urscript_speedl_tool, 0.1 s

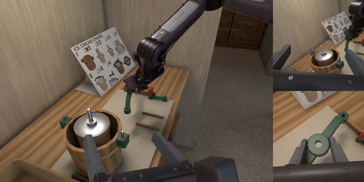R -36 451 697, -39 71 59, 84 0 55, 43. L -20 232 200, -43 7 90, 85 36 38, 110. Camera 615, -1 56 83, 100 2 0

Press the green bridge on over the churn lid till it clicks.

speedl(in_tool([0.070, -0.093, -0.131, 0.49, -0.03, -0.54]), a=5) # right
rq_move(179) # right
speedl(in_tool([0.000, 0.000, 0.000, 0.00, 0.00, 0.00]), a=5) # left
rq_move(0) # left
